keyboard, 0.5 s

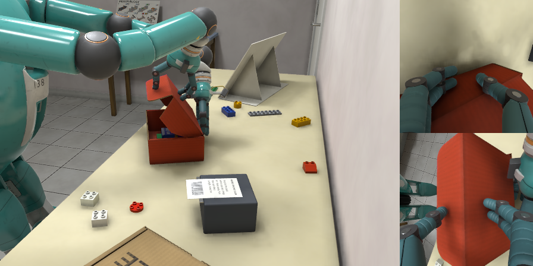R -84 308 1019, -39 85 36, 92 35 18, 62, tips 0 -40 145, 12 35 146, -12 43 146. L 15 447 1046, 3 88 -48, 0 -48 -88, 30, tips 0 24 146, 12 -23 146, -12 -23 147. Base. Camera 498, 0 40 92, 100 -1 0

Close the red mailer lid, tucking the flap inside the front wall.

R> a3 f8 s2 i2 e1 l9 x9 thumb 0 4 0 index 0 -3 0 middle 0 -4 0 L> x1 middle 0 1 0
